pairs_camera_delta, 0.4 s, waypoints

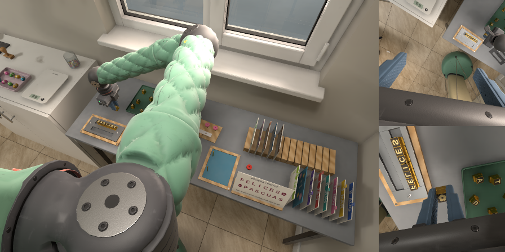R -372 -99 1144, 4 52 85, 35 -81 47, 15. L -701 -378 694, 4 52 85, 100 4 -7, 110. Base. Camera 1783, -4 -52 -85

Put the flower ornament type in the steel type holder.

R: position x=-105 y=+30 z=+8 rotation rx=-0.2 ry=-1.7 rz=-3.0 grip=-15 | L: position x=+0 y=+0 z=+0 rotation rx=+0.1 ry=+0.0 rz=+0.0 | base forward=+0 left=+0 turn_left=+0.0
